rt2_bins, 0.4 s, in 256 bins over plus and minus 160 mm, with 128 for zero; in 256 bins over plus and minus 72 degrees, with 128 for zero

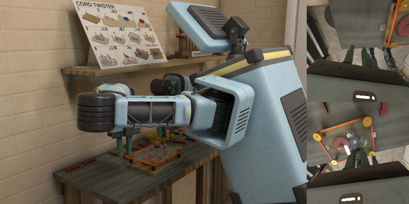R 422 9 124, -1 0 -100, -3 -100 0, 15. L 387 278 126, 0 0 -100, -30 -96 0, 23. Base. Camera -363 1039 540, 61 -76 -21, -78 -63 -1

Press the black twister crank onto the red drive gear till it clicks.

0 130 181 107 128 128 128 255 128 128 128 128 128 128 201 128 128 128
